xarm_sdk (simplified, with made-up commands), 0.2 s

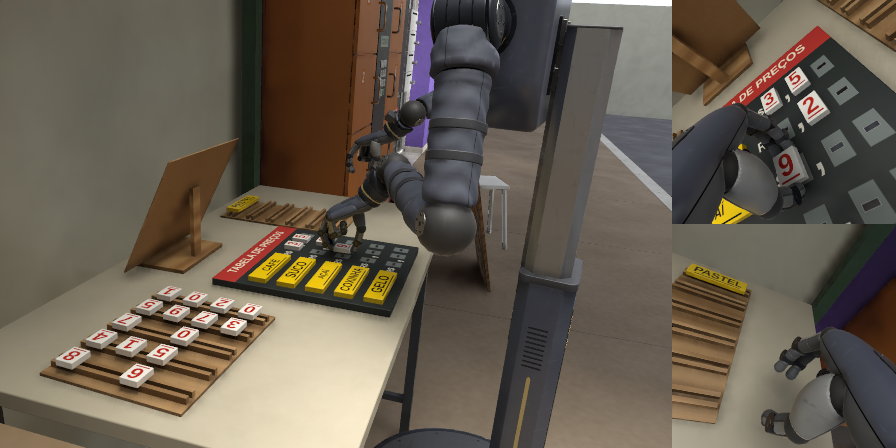R 460 -298 979, 11 21 -97, 99 -9 10, 43, tips 15 18 125, 24 75 126, 6 76 125, -10 40 66, -22 39 59. L 328 85 892, 0 0 -100, -98 -18 0, 33, tips 15 -22 124, 23 -70 125, 6 -70 125, -10 -42 56, -22 -42 51. Base. Camera -164 1169 1344, 41 -86 -32, -89 -44 6
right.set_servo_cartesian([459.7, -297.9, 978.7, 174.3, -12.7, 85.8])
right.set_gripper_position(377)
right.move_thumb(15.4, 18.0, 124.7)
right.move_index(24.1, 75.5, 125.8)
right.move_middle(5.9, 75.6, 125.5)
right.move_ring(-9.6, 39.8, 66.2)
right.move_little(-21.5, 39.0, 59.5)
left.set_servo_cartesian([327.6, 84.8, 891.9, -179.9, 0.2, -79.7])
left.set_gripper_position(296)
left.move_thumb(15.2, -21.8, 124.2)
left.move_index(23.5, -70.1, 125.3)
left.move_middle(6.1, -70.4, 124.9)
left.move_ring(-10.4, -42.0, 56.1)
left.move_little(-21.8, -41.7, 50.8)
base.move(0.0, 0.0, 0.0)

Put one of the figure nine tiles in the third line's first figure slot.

right.set_servo_cartesian([459.6, -298.0, 978.7, 174.3, -12.7, 85.8])
right.set_gripper_position(378)
right.move_thumb(15.3, 18.0, 124.6)
right.move_index(24.0, 74.7, 125.8)
right.move_middle(6.0, 75.8, 125.4)
right.move_ring(-9.6, 39.9, 66.3)
right.move_little(-21.4, 39.0, 59.5)
left.set_servo_cartesian([327.7, 84.6, 884.8, -179.9, 0.2, -79.7])
left.set_gripper_position(164)
left.move_thumb(16.1, -33.8, 121.8)
left.move_index(22.7, -63.5, 123.7)
left.move_middle(5.9, -65.6, 124.1)
left.move_ring(-10.6, -42.2, 55.9)
left.move_little(-21.4, -41.7, 50.6)
base.move(0.2, 0.0, 0.0)
